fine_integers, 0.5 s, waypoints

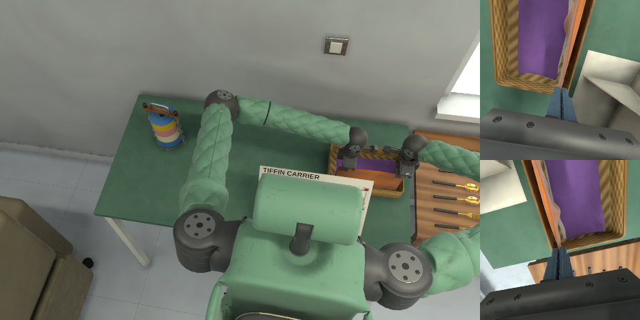R 656 -368 148, 0 1 -100, 100 0 0, 2. L 651 -159 149, 0 0 -100, -100 -1 0, 2. Base. Camera -262 17 1672, 49 14 -86, 20 -98 -5
65607,-36811,14787,-22141,-22227,-142,210,65073,-15917,14869,22341,-22071,-48,210,0,0,0

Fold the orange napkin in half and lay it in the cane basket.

69301,-36767,11461,-22139,-22236,-147,471,68771,-15812,11586,22353,-22073,-36,493,-1,-5,-1
